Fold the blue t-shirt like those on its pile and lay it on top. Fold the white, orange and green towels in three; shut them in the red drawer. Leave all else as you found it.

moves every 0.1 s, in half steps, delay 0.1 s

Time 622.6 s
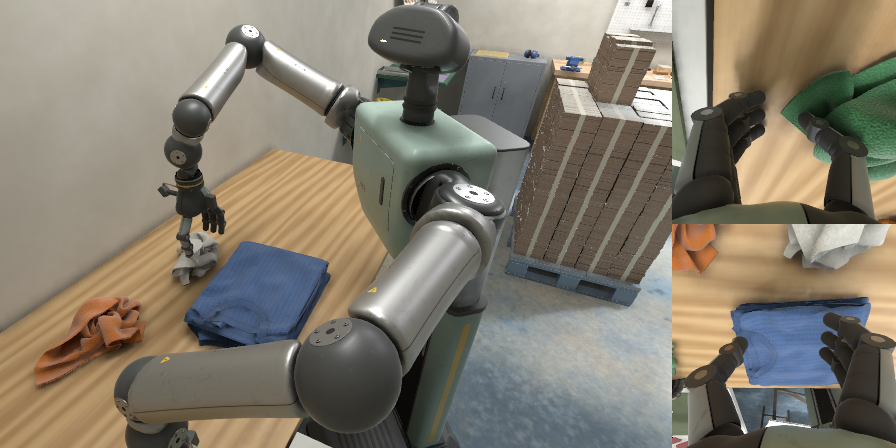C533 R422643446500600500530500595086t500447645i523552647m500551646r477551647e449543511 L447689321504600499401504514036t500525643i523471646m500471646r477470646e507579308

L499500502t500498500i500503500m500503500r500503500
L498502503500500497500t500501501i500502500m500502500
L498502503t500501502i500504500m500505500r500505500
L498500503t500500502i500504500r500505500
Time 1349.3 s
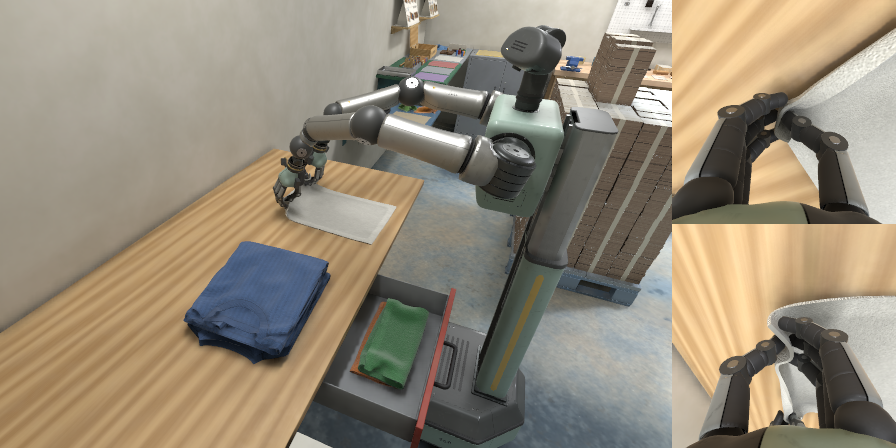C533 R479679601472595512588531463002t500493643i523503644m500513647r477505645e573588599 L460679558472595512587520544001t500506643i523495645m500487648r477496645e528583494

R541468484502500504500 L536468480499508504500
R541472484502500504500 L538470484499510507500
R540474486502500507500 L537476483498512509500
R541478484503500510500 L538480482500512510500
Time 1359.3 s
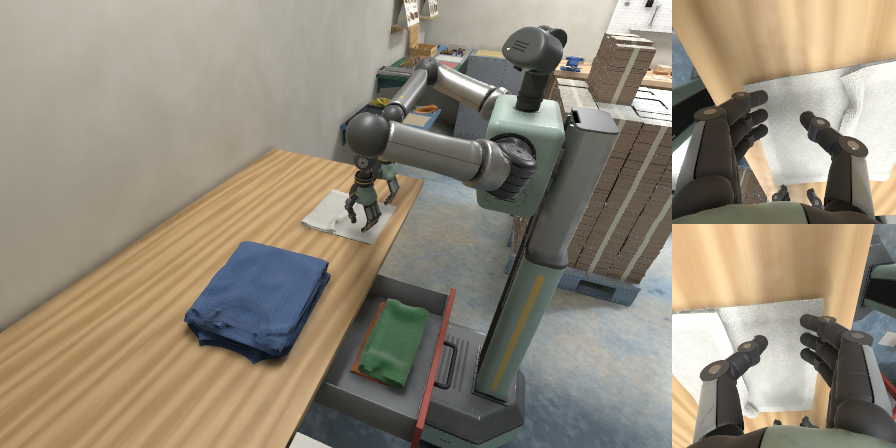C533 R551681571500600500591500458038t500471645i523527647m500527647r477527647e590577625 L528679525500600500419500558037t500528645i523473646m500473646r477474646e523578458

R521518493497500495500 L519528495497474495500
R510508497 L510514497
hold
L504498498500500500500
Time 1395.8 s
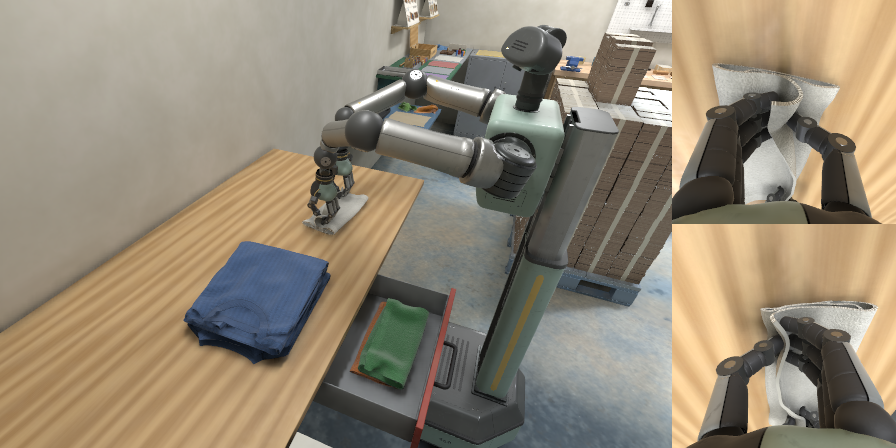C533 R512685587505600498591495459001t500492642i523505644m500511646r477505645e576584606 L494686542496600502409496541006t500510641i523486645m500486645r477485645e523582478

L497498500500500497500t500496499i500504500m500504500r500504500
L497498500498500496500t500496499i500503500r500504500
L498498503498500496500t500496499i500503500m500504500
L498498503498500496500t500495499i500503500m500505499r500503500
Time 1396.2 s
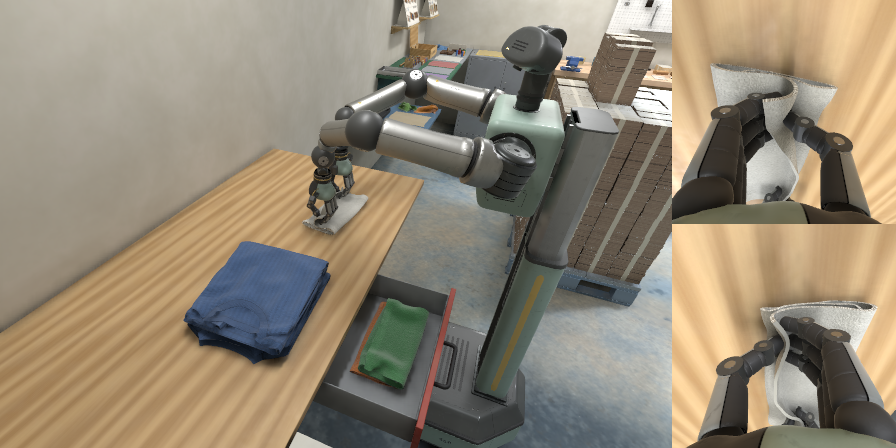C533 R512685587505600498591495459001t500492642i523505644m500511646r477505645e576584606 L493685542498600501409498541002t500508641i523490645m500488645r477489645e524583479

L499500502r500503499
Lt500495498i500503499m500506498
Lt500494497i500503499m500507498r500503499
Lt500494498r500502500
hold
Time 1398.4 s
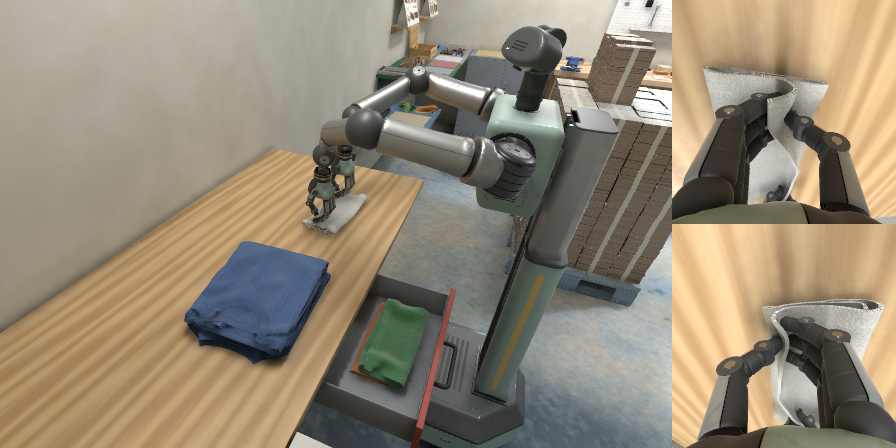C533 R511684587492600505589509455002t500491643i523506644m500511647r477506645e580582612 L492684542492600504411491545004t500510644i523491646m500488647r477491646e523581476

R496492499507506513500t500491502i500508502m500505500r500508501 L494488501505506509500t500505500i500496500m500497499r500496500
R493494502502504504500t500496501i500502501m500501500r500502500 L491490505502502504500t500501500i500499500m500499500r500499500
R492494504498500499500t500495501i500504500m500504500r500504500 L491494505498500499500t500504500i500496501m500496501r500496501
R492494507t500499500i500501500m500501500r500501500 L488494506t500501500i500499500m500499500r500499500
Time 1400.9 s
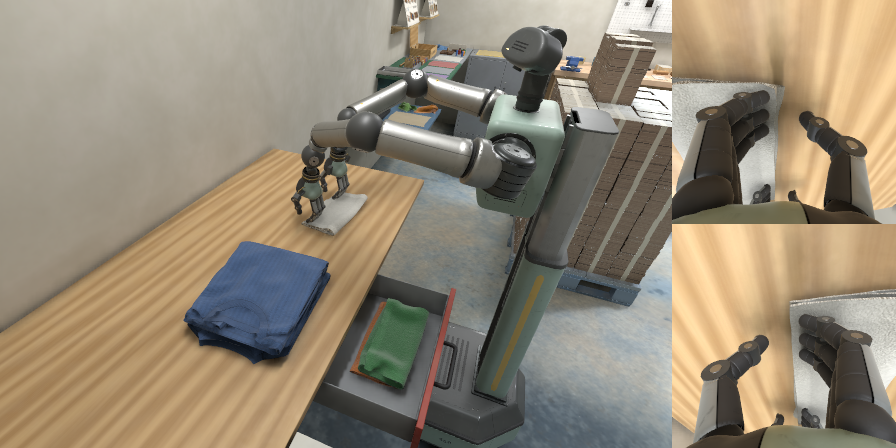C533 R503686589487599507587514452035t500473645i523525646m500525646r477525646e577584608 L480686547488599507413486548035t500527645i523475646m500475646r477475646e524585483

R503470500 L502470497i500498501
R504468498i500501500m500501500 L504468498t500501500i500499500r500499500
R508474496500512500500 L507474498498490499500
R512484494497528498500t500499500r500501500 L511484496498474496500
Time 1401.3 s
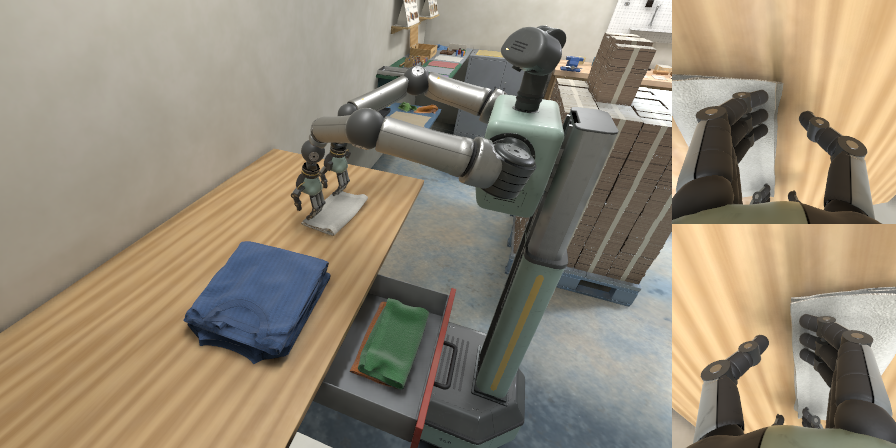C533 R503681589487599507587514452036t500473645i523526646m500526646r477526646e578581608 L480681547488599507413486548036t500527645i523473647m500474646r477473647e524582481

R516492492494536495500 L514492496498464493500
R517494491494536495500 L514496496499464492500t500501500e503504515
R517494491494536495500t500499500 L514494496501464493500r500499500
R517494491494538495500m500501500 L513492493499464494500
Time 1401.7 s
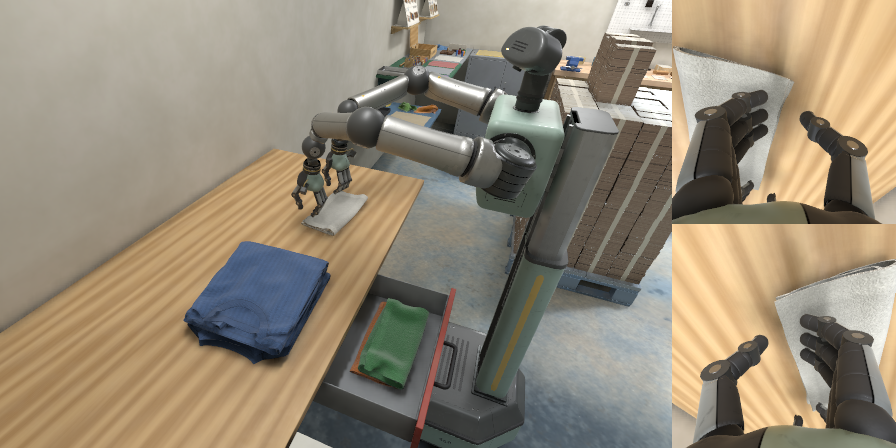C533 R506678588492599506573510432037t500472645i523527646m500527646r477527646e578582608 L482679546492600503404491526037t500528645i523473647m500474646r477473647e525581483

R517496491495538493500t500499500i500501500r500501500 L513496493498464493500t500501500i500499500m500499500
R516498492495538493500 L514498496498464493500
R516498492494538495500t500499500m500501500e497500495 L514498496498464493500r500499500
R516498492495536496500e498492493 L515498494498464493500m500499500
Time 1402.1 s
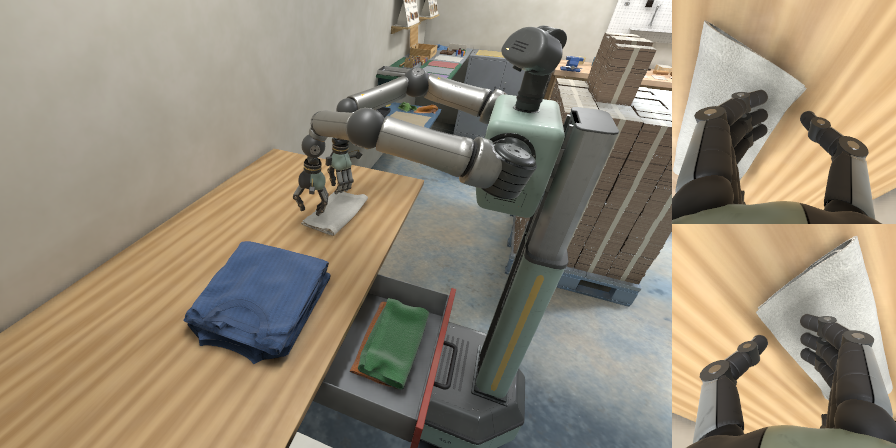C533 R509678586497600503550504414038t500471645i523527647m500527647r477527646e578584609 L485678545496600501400496499038t500529645i523473647m500473646r477473647e525583483

R516496492497536498500 L518498494499464494500
R518498494497538498500i500501500r500501500 L516498492501464496500e500500497
R518500494497538500500e504504508 L516498492501464498500t500501500i500499500m500499500e498496496
R516502492499536502500e504502508 L515500494500464500500e498502493
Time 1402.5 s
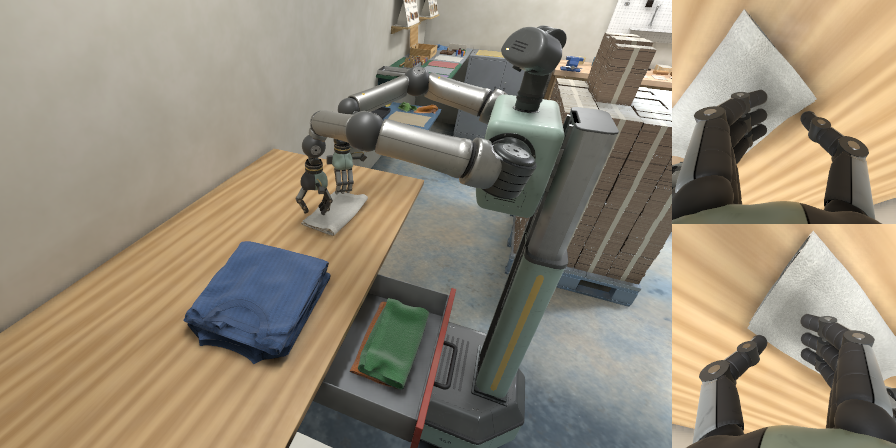C533 R512678584500600500524500403040t500471645i523528647m500528647r477528646e579583610 L488678543500600500404501471039t500529645i523472647m500472646r477472647e524584482

R518502494500538500500e503500505 L518504494500464500500
R518504494498538499500t500499500m500501500e503500505 L518504494501464498500
R516504492497538500500e502504507 L516504492501464498500e498506493
R516504492499538502500 L517504495501464498500e498504496
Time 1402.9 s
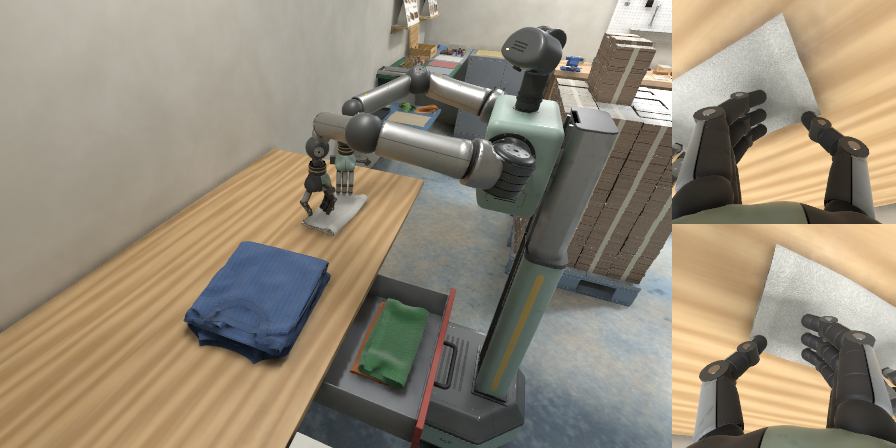C533 R515679583500600499495499400040t500471645i523528647m500528647r477528646e580582613 L491679542501600501416501446040t500530645i523472647m500472646r477472647e523584479

R518508494500538500500 L517506495501464498500e498506496
R517508495500538500500i500501500r500501500 L518506494500464500500r500499500e498504496
R515508494497538500500e502508507 L518508494500464500500t500501500m500499500e499500494
R515508494497536500500 L519508495501464498500
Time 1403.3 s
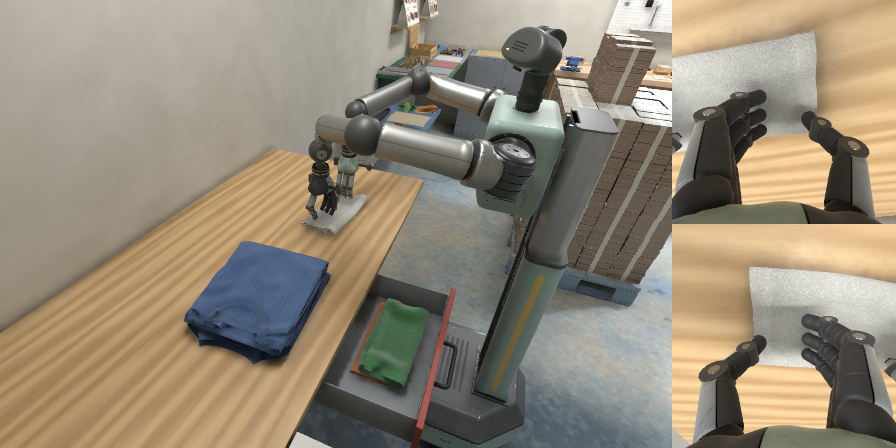C533 R518680582499600498466498406041t500470645i523528647m500529647r477528646e582584616 L494680541501600502434502425041t500530645i523472647m500472646r477472647e523584476

R512506494500526500500 L514506496501474498500
hold
R503498500500502500500
hold
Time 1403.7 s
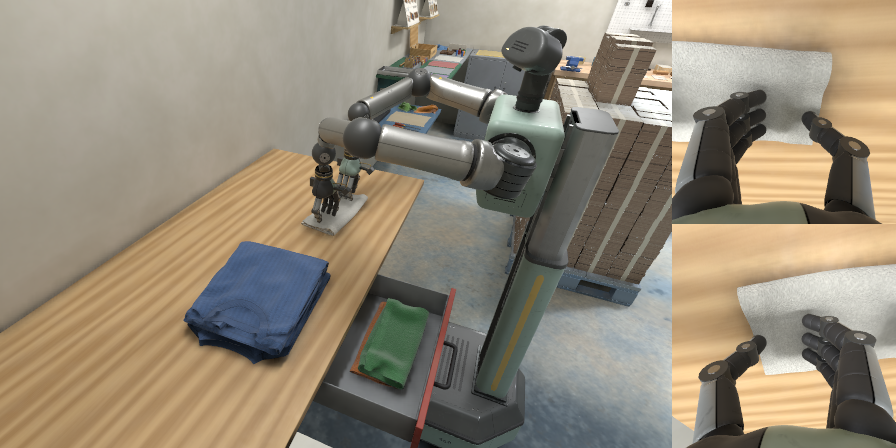C533 R520682581499600498449497414041t500470645i523529647m500529647r477529646e582585617 L496682541501600503449503414042t500530645i523472647m500471646r477471647e522585474

hold
hold
R502506501 L501506496
R502514504 L498514493
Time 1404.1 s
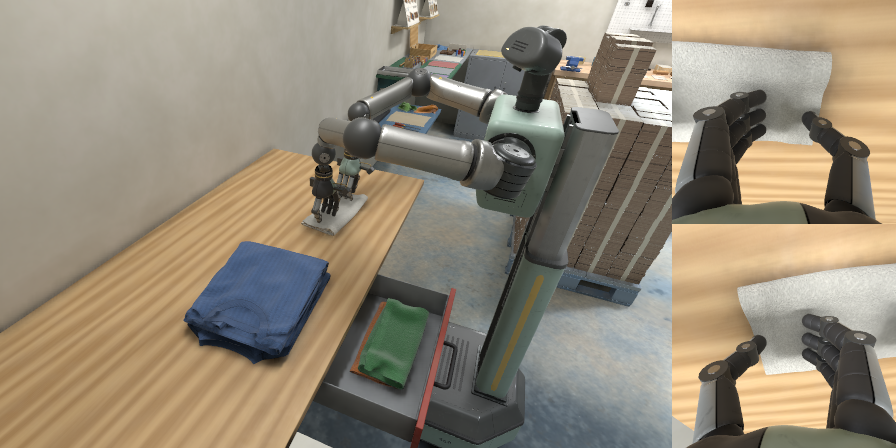C533 R520682581499600497449497414041t500470645i523529647m500529647r477529646e583585617 L496682541502600503449503414042t500531645i523472647m500471646r477471647e522585474

R502518504 L498516493
R502518504500498500500 L497516495500498500500
R503516502 L497516495
R503516502 L498516493
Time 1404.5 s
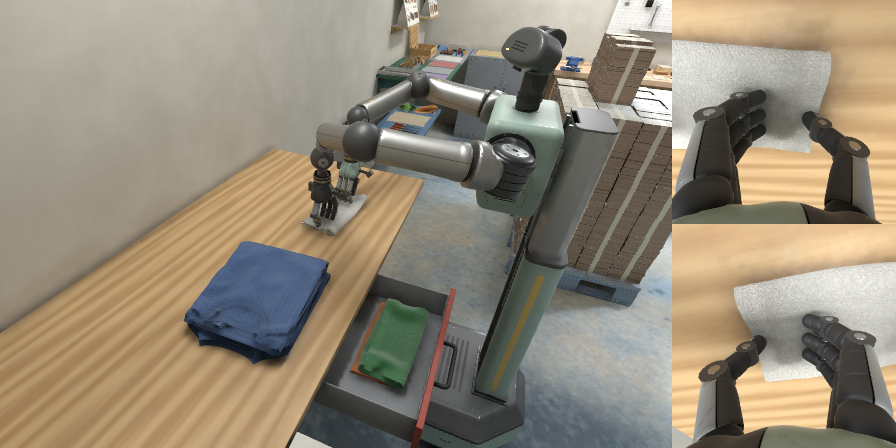C533 R520686582499600497449497414041t500470645i523529647m500529647r477529646e582588617 L495686539502600503450503414042t500530645i523471647m500471646r477471647e522587474

Rt500499500
R502506501
Ri500499500r500499500
Rt500498500 Lm500501501
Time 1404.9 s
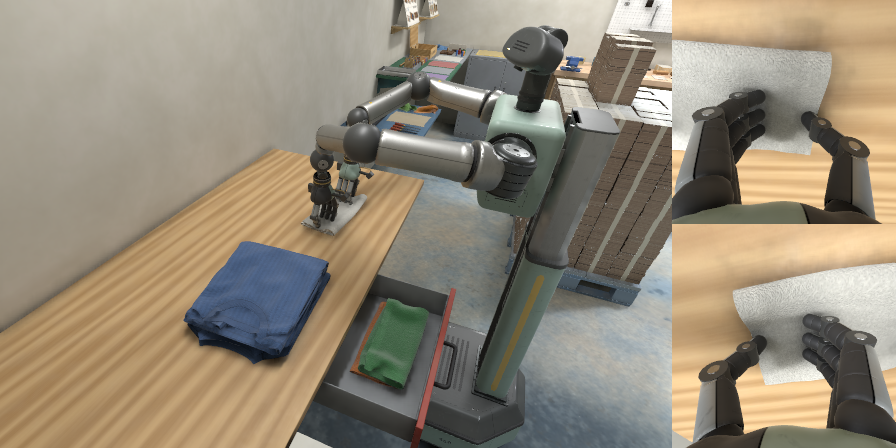C533 R520687582499600497450497414041t500470645i523530647m500529646r477529646e582589617 L495687539502600503450504414042t500529644i523471647m500470647r477470647e522588474

Rt500501500i500498500m500498500 Lt500499501i500503500r500502500
Rt500502500i500499500m500499500 L501506498t500499500i500502500m500501500r500501500
R500504497t500507499i500496500m500497500r500497500 L503506500t500494499i500505499m500504499r500504499
R498504496t500512497i500494499m500494499r500494499 L503508502t500489497i500508498m500507498r500507498
R498504496t500513497i500493499m500493499r500493499 L505508504t500487496i500508498m500507498r500508498
R498504496t500511497i500493499m500493499r500493499 L503506502t500489497i500508499m500507499r500507499
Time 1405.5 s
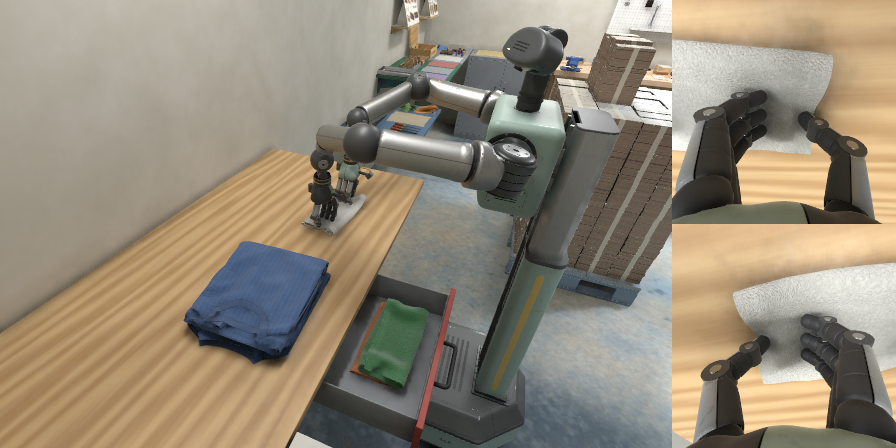C533 R520687581499600497450497414032t500477643i523527646m500526646r477526646e582589617 L495687540502600503450503414033t500524643i523474646m500473646r477473646e522589474

R500504497t500508498i500493499m500493499r500494499 L504504501t500492498i500507499r500506499
R500504497t500507499i500494499m500493499r500494499 L504504501m500505500r500506500
R500504497i500494499m500494499r500494499 L503504500t500495500i500506499m500506500r500506500
R500504497t500505499i500495499m500494499 L503504500i500506499
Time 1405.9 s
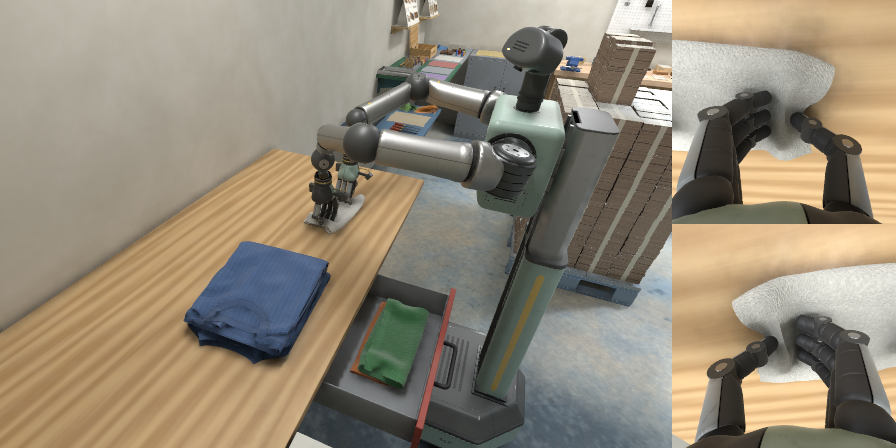C533 R519687580499600497450497414020t500484642i523522646m500522646r477522645e581589616 L496687541502600503450504414022t500516641i523478646m500477645r477478645e522589475

R500504497t500505499i500495499m500494499r500495499 L504504501t500495499i500506499m500505499r500505499
R501502496i500495499r500495500 L504504501t500495499i500507499m500506499r500506499
R501502496t500505499m500495499 L503504502t500495499
R499504494i500495500r500496500 L503504502t500495499
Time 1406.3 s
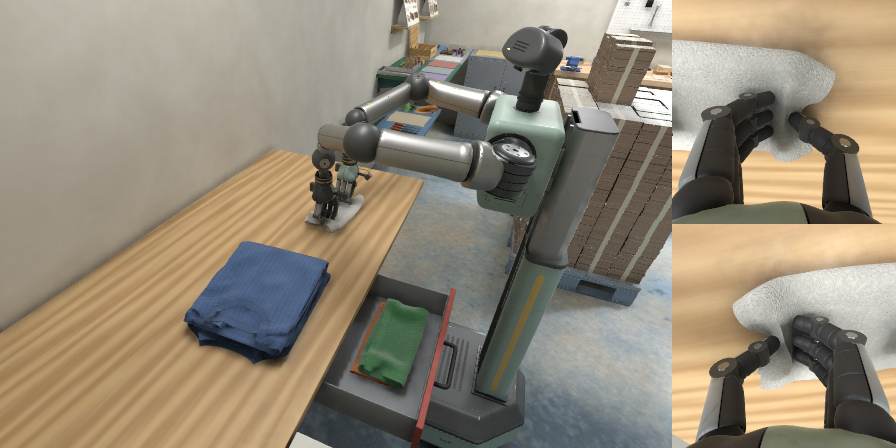C533 R519687579499600497450497414014t500486642i523518645m500518645r477518645e581589615 L496687542502600503450503414016t500514642i523482645m500480646r477481645e522589476

R499504494t500506498m500496499r500496499 L506504502i500505499m500505499r500504499
R499504494i500495499m500496499 L505506504t500494498
R499504494t500507498r500497499 L505506504m500505499r500504499
Ri500496499m500496499 Li500504500r500504500
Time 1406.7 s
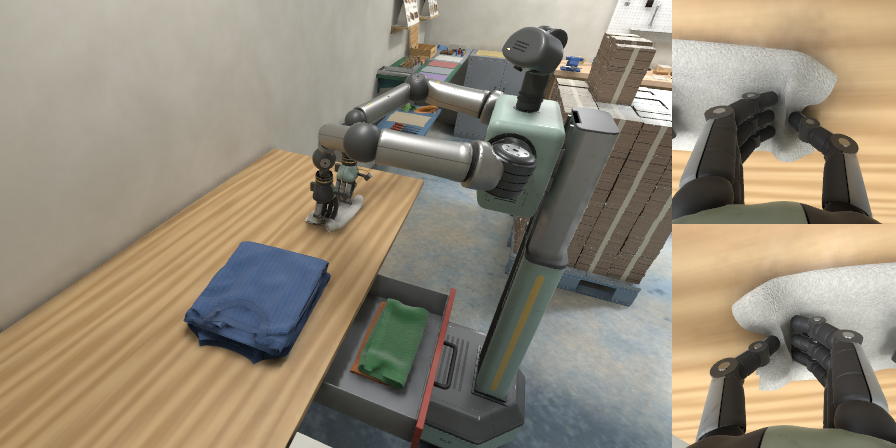C533 R518687578499600497450497414012t500486642i523516645m500516645r477516645e580589614 L497687542502600503450503414015t500514642i523484645m500482646r477483645e522589477

hold
Rr500497500 Lt500493498
Lm500505499
R500504497t500507498i500496499m500496500
Rr500497499 Li500504499r500504499
Rr500497499 Lt500492498
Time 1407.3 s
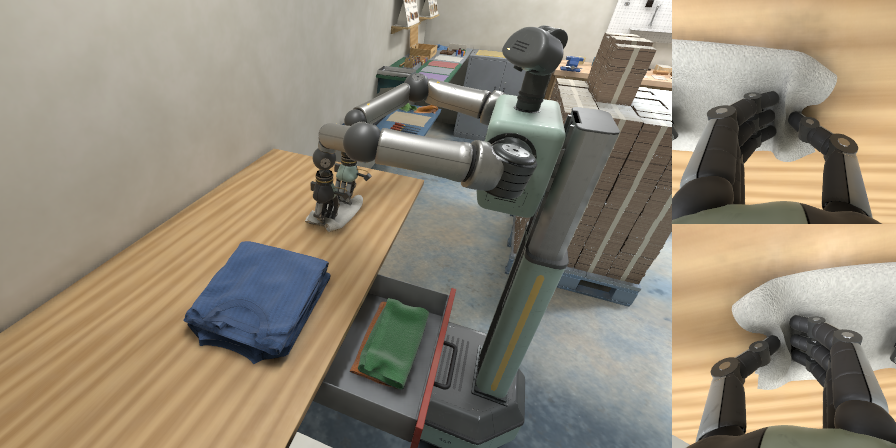C533 R518687578499600497450497414011t500487643i523515645m500515645r477515645e580589614 L497687542502600503450503414014t500514642i523485646m500482646r477484645e522589477

Rt500508497i500496499m500496499 L504506501
Rr500497499 Lm500506499
hold
L503506500i500504499m500506498r500504499
Lt500492497
hold
Lm500506498r500504499
hold
R503502500 L503504500
R503496500 L503498500
R501488498i500496499 L503490500
R501482498t500508497r500496499 L503484500
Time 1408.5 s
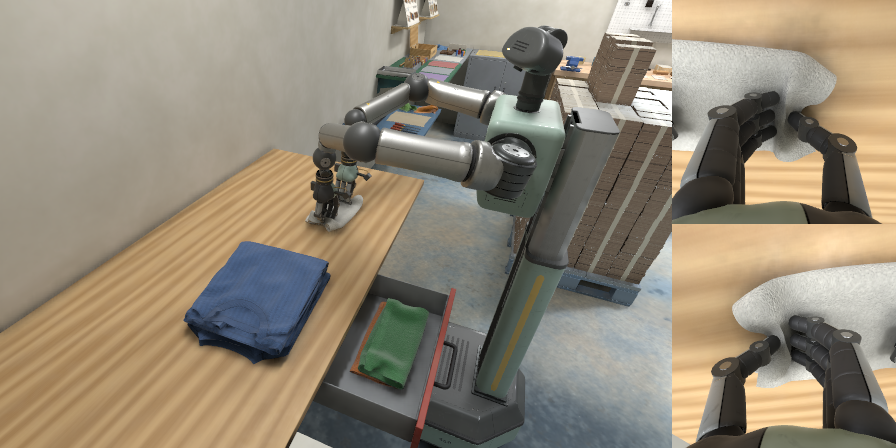C533 R518687578499600497450497414010t500487643i523514645m500514646r477514645e580589614 L497687543502600503450503414013t500513643i523486646m500482646r477485645e522589477

R504480498 L503480500i500504499m500507498
R504478498m500495498 L504478498t500493498r500503499
R503478500 L504478498i500504499
R501480498i500497499e499484494 L503478500
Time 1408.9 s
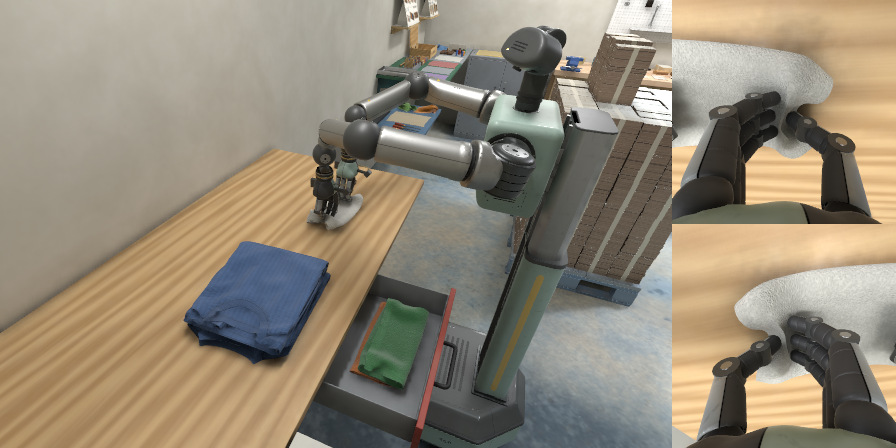C533 R518683578499600497450497414009t500488643i523513645m500515646r477513645e580587614 L497683543502600503450503414010t500511642i523487646m500483646r477487645e522587476

R503478500t500508497e501474493 L503478500i500504499m500507498r500504499
R508472496e504468495 L510472497e505474504
R515464497500498500500e507470501 L518466494500498500500t500493498i500505499m500508498e507462501
R522462495 L523460493t500493497
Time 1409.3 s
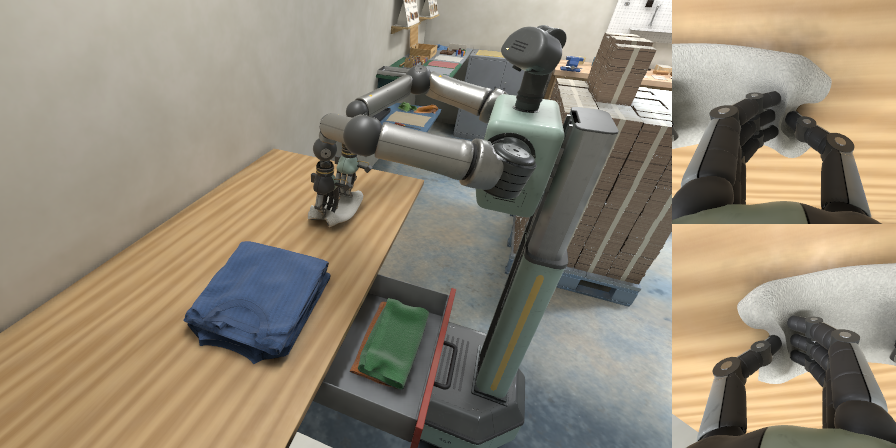C533 R518678578499600497450497414009t500488643i523513645m500515646r477513645e581581614 L498678542502600503450503414010t500511643i523487646m500483647r477487645e523583475

R525464494500498500500 L526462493500498500500
R525466494500498500500r500496499e512472504 L527468491500496500500t500492497i500505498r500504499
R525470494500498500500e513462500 L530472491m500508497e506474492
R529474492500496500500e513470503 L533474491498496499500e509466495
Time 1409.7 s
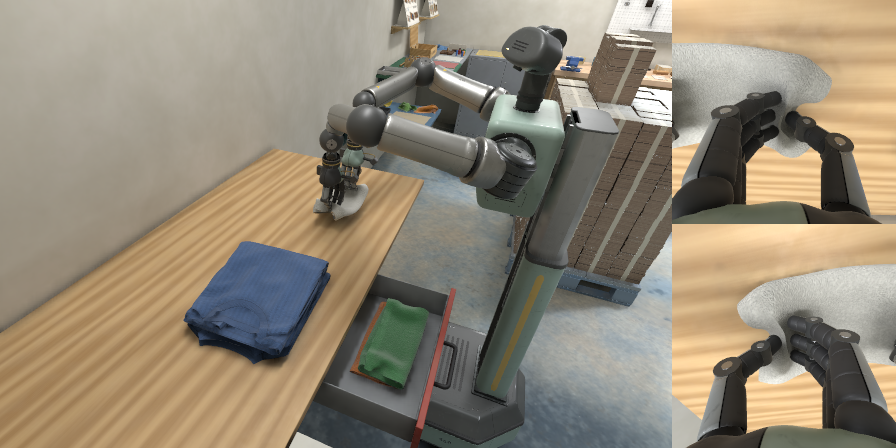C533 R523670577498600497451497413009t500489643i523513645m500515646r477513645e584575616 L503670541501600503452503413010t500510643i523488646m500483647r477488645e524577472

R533476493500496500500i500496499 L537474492e508474493
R535478495500496500500 L540478491500496500500r500504499
R534482496 L539482493500496500500
R535486495500496500500 L540486491500496500500m500509497
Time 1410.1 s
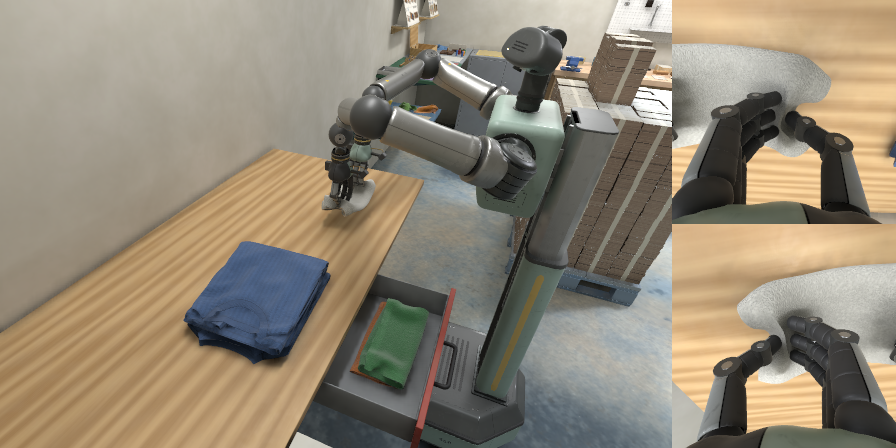C533 R529665575498600497454497411009t500488643i523512645m500515646r477513645e588569619 L510665539501600503454503411010t500510643i523488646m500483647r477488645e525571469

R536488493m500494498 L542488490500496500500i500505498e506480492
R539490493501496498500 L543490488e509474495
R540494491 L543494488498498499500e505484494
R540496491500498500500 L544496489e501496493
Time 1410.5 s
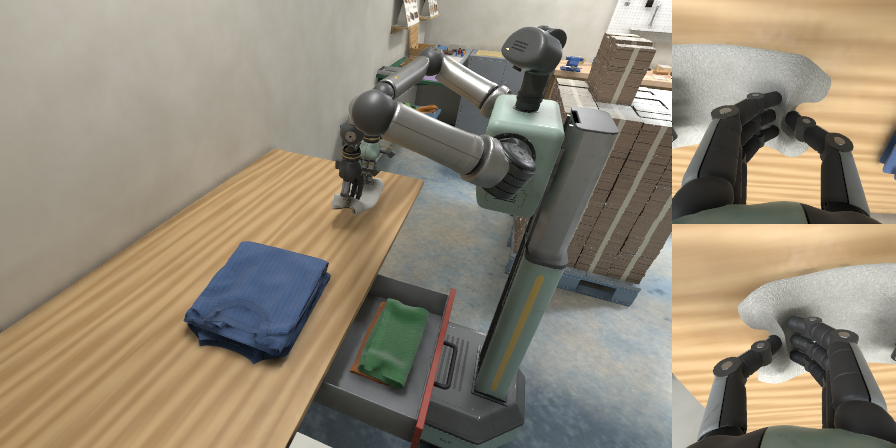C533 R537662574499600497456497410009t500488643i523512645m500515646r477513645e592567622 L519663537501600503456503410009t500510643i523488646m500483647r477488646e527566466

R537498492500498500500m500494499 L543496488500498500500e501498493
R540498491498498499500 L543498488500496500500
R542496490498498499500 L543498488
R540496488500498500500t500508497 L544496487
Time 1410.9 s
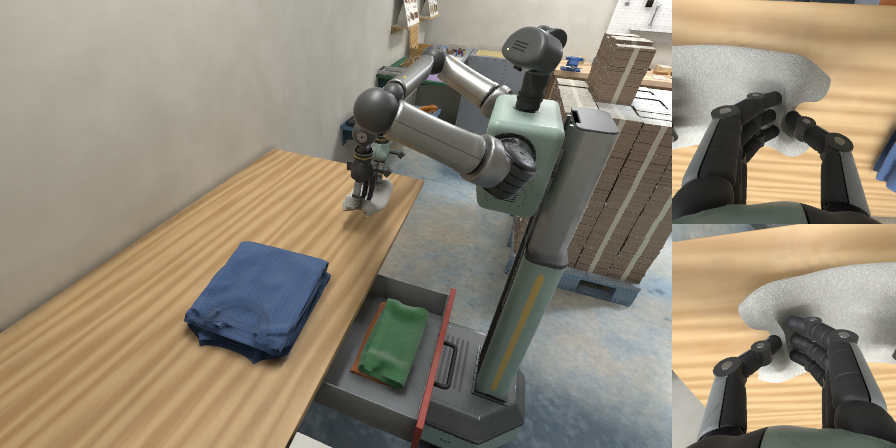C533 R545662572499600497457497410009t500488643i523512645m500515646r477513645e595567625 L528662535501600503458503409009t500510643i523488646m500484647r477488646e527565464

R540498488500496500500m500494498 L544496487500498500500
R540498488r500496499 L541498487r500504499
R537498489m500493498 L538498487500498500500
R523498493 L525498492
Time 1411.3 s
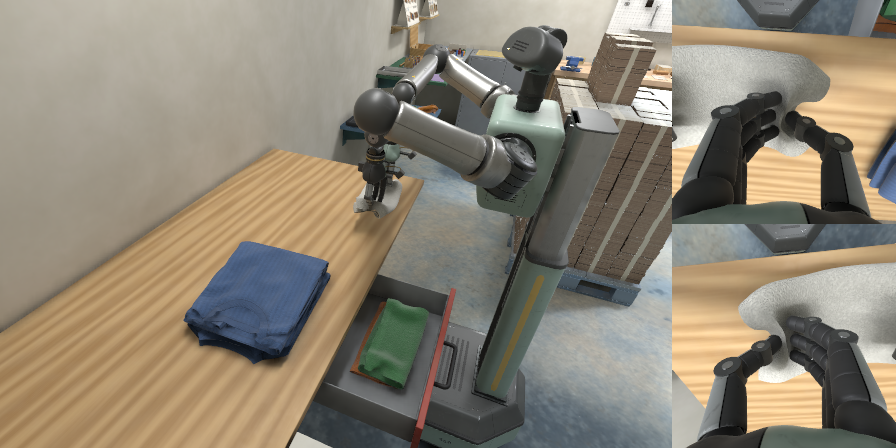C533 R554662569499600497459497409008t500489643i523512645m500515646r477513645e597567628 L537662532501600503459503409009t500510643i523488646m500484647r477488646e527565462

hold
hold
R501500498t500509497
L503500500
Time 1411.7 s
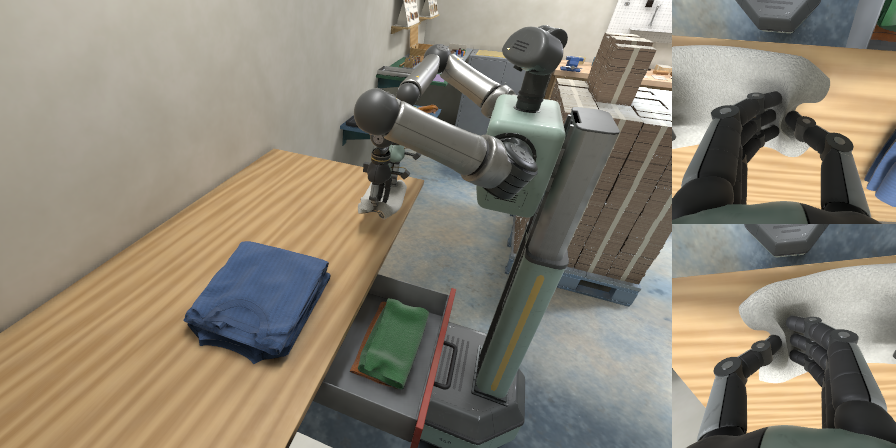C533 R557662569499600497459497409008t500489643i523512645m500515646r477513646e598567628 L540662531501600503460503409009t500510643i523489646m500484647r477488646e527565461

Rr500496499
Rt500509496i500496499
Rm500492497r500495498
B495502500
B483506500
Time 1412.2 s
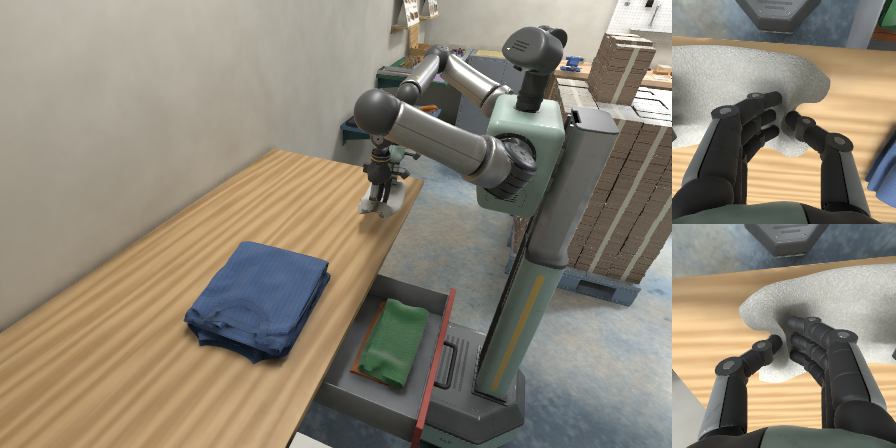C533 R557662569499600497459497409008t500489644i523511645m500515647r477513646e598567628 L540662531501600503460503409009t500510643i523489646m500484647r477488646e527565462

R505496497502500501500 B469511500
Rr500495499 B457515500
B451517500
B454516499
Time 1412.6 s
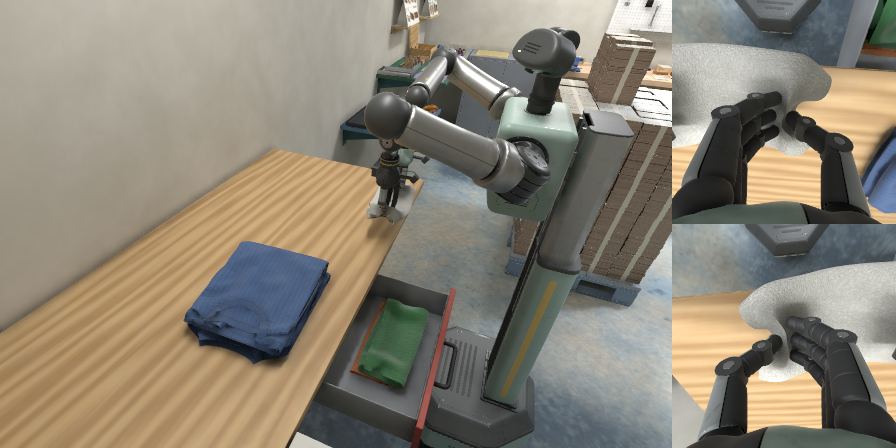C533 R566662560499600497459497409008t500489644i523511645m500515647r477512646e608567619 L549662523502600502460503409009t500510643i523489646m500484647r477488646e536565453

B462513499
Ri500496499 B476508500
B492504500
B501506500
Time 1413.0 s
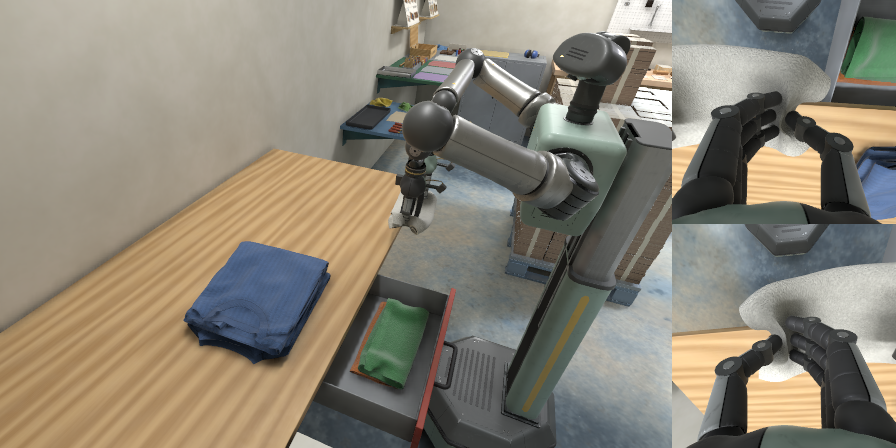C533 R580661547498600498459497409008t500489644i523511645m500515647r477512646e621567607 L564661510501600503459503409009t500510643i523489646m500484647r477488646e549566441

B502515500
B500526500
B500536500
B499545500
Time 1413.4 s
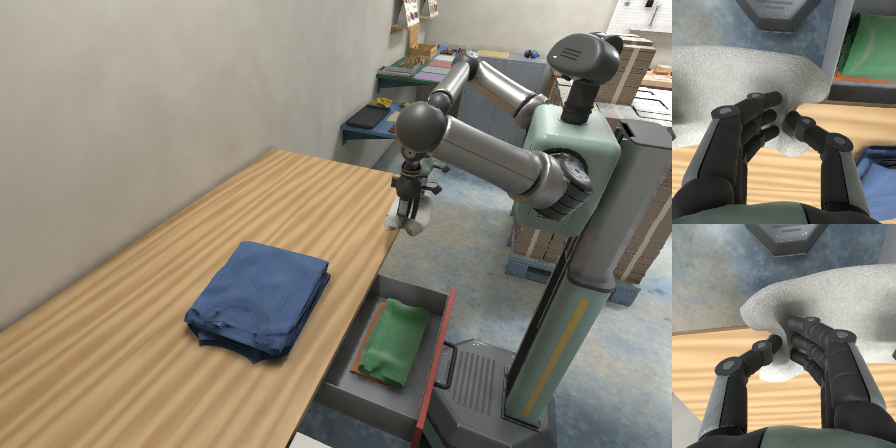C533 R576663544499600496459496409008t500489644i523511645m500515647r477512646e618567602 L560662507501600502459502409009t500510643i523489646m500484647r477488646e547565435

B499553500
B500557500
B500561499
B500564499
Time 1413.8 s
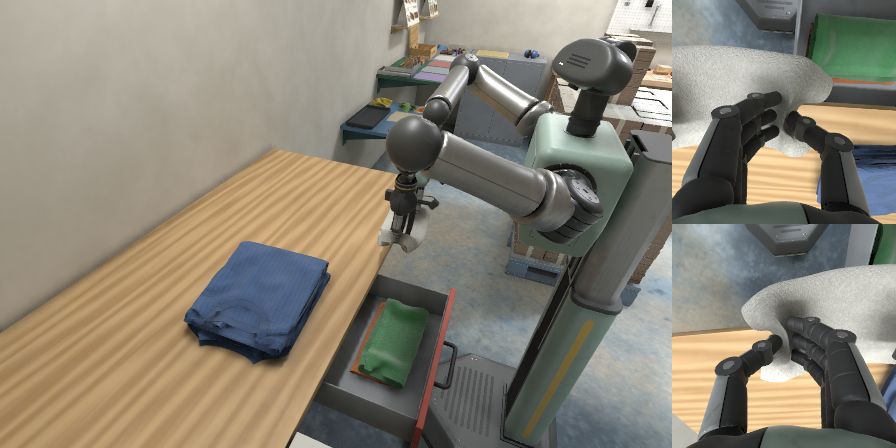C533 R568662521499600497459497409008t500489644i523511645m500515647r477512646e609567581 L551662484501600503459503409009t500510643i523489646m500484647r477488646e538565414

B500567500
B500566500
B500565500
B500561500
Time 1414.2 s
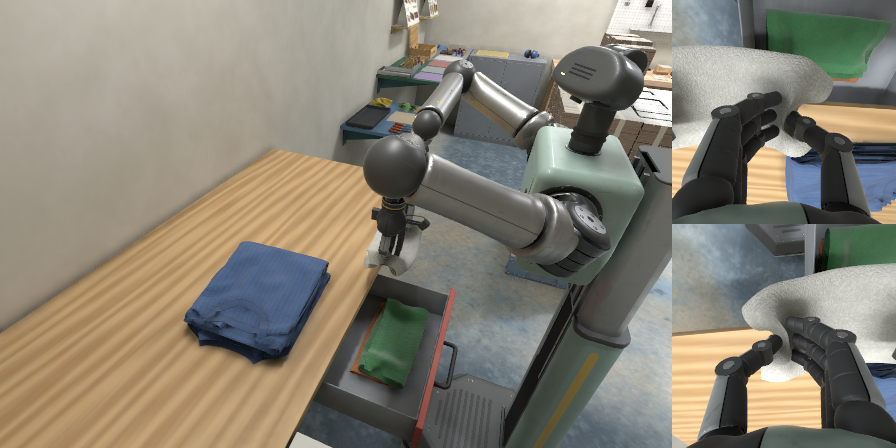C533 R557662495499600497459497409008t500489644i523511645m500515647r477512646e598567555 L540662458501600503459503409009t500510643i523489646m500484647r477488646e526565388

B500554500
B500548499
B500540499
B500531500
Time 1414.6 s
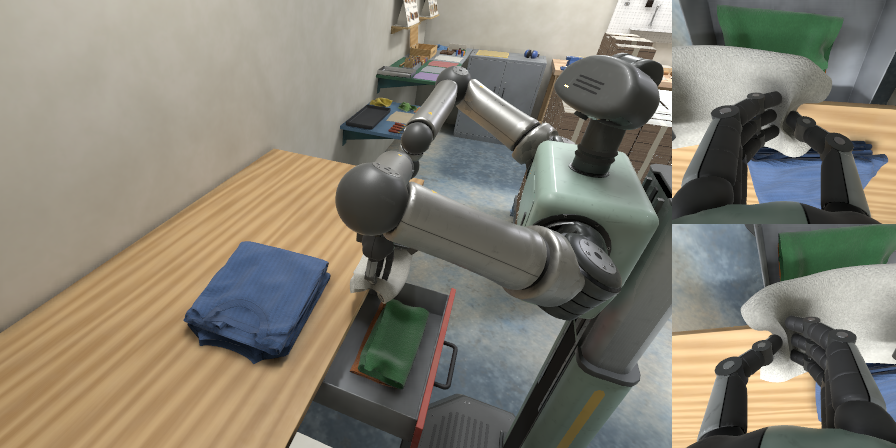C533 R546662472499600497459497409008t500489644i523511645m500515647r477512646e588567532 L530662435501600503459503409009t500510643i523489646m500484647r477488646e516565366

B500522501
B500512500
hold
hold
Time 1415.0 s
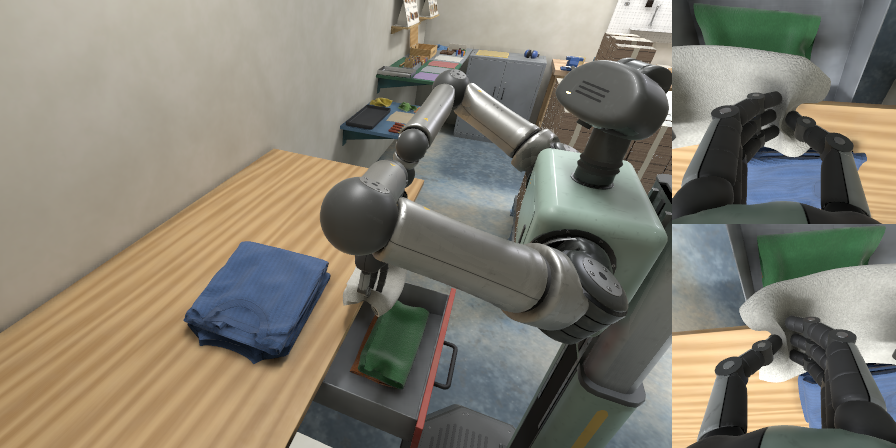C533 R542662462499600498459497409008t500489644i523511645m500515647r477512646e584567523 L525662425501600503459503409009t500510643i523489646m500484647r477488646e512565356

hold
hold
hold
hold
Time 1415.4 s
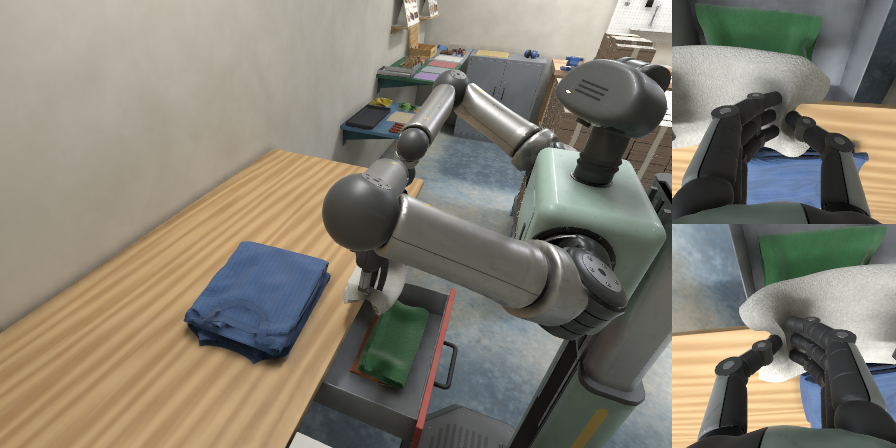C533 R543662464499600497459497409008t500489644i523511645m500515647r477512646e584567523 L526662427501600502459503409009t500510643i523489646m500484647r477488646e512565357

hold
hold
hold
R515504484e496490492 L518502484
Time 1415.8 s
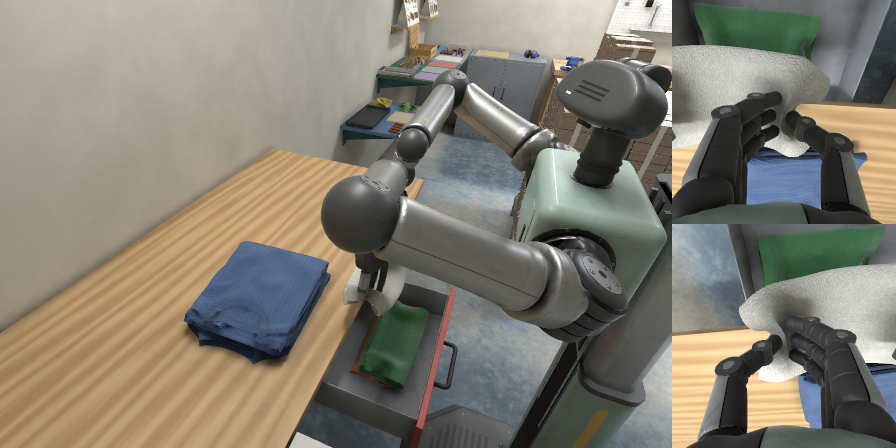C533 R543662463499600497459497409008t500489644i523511645m500515647r477512646e584567523 L526662426501600503459503409009t500510643i523489646m500484647r477488646e512565356

R529508470500498500500e492480481 L532508467500498500500
R533514465e488488480 L536514462
R531520468502498501500 L533520465500498500500
R526530477500498500500 L528530474500498500500
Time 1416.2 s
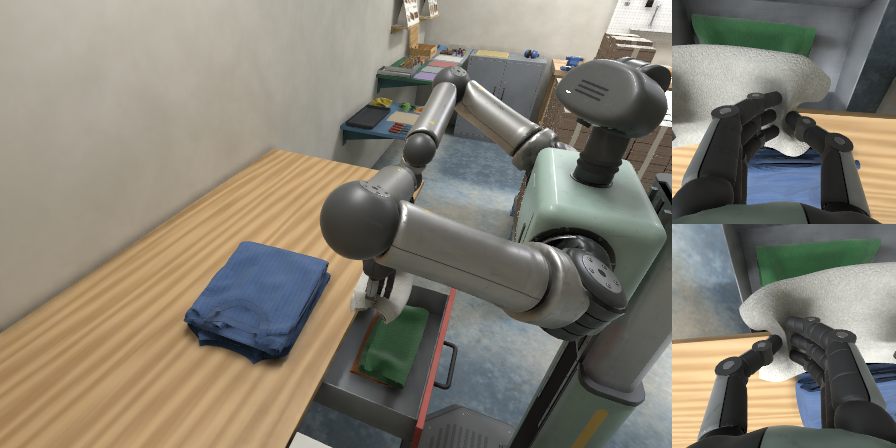C533 R547664458499600497460497409008t500489644i523511645m500515647r477512646e582564520 L531664421501600503460503408009t500510643i523489646m500484647r477488646e512566353

R521540483 L523538480
R516546490500498500500 L518544487500498500500
R515548491 L516548490
R512546494 L512548494
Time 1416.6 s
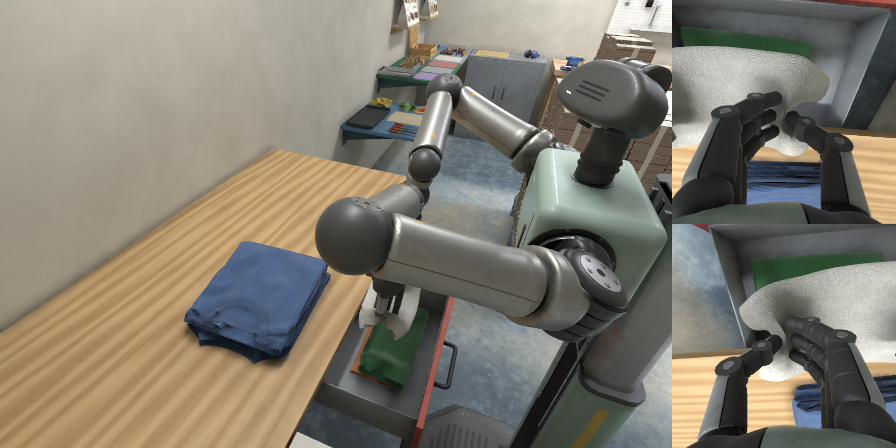C533 R551672454499600498461497408008t500489644i523511645m500515647r477512646e578569518 L536672416501600503461503408009t500510643i523489646m500484647r477488646e510572352

R509548495 L509548495
R507550498 L505548497e493532515
R503548500e488546503 L503548500e493528515
R502548501e489544501 L502548501
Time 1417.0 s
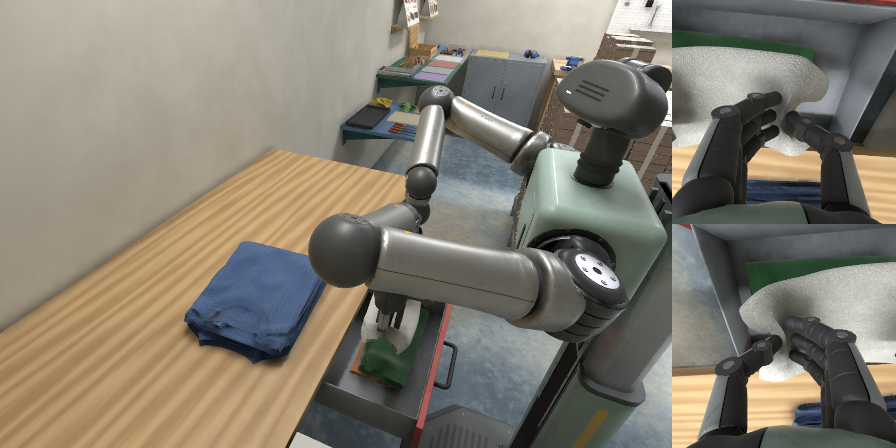C533 R553684453499600498461498408008t500489644i523511645m500515647r477512646e574577517 L537684415501600503461503408009t500510643i523489646m500484647r477488646e508579355

R503550500 L503550500
R501548498499498502500 L503548500
R501548498 L503548500
R503548500 L501548498
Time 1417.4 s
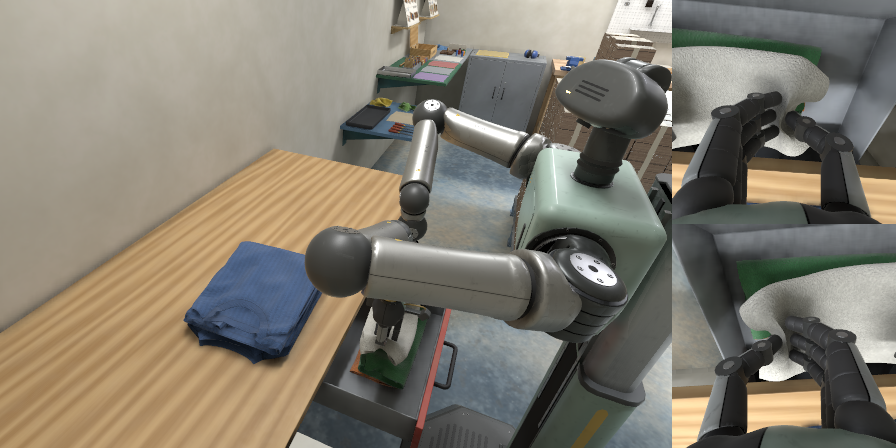C533 R553695453499600497461497408008t500489644i523511645m500515647r477512646e571586516 L537695415501600503461503408009t500510643i523489646m500484647r477488646e506587358

R503548500 L503548500
R502538501500500500500 L503536500
R502528501 L501526498
R503522500 L501522498e499512507
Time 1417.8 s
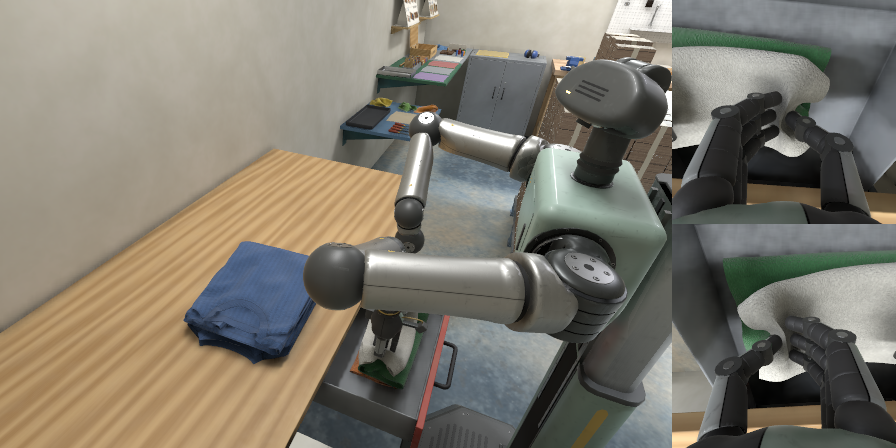C533 R553705453499600497462497408008t500489644i523511645m500515647r477512646e570594516 L537705415501600502461503408009t500510643i523489646m500484647r477488646e506595360

R503522500 L503522500
R503522500t500510496 L503524500r500504498
R503522500 L503524500
R500514500 L500514500t500492497
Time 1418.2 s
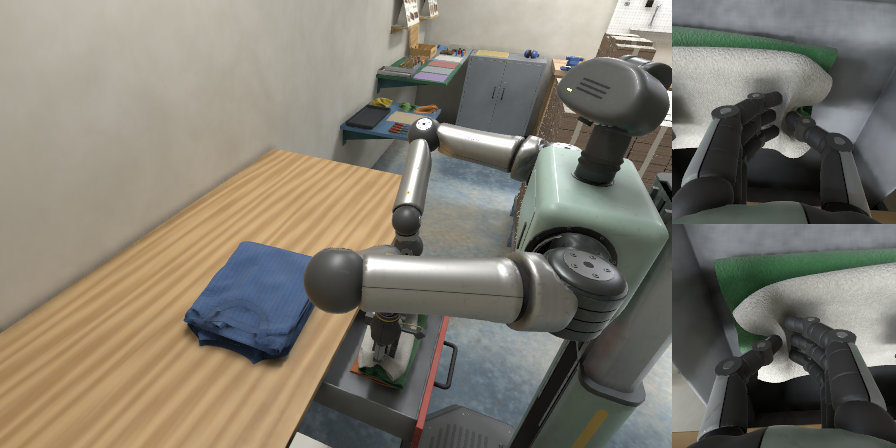C533 R553711453499600497462497408008t500489644i523510645m500515647r477512646e569598515 L537711415501600502461503408009t500510643i523489646m500484647r477488646e506598361

Rr500495498
hold
hold
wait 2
R503508500 L503508500
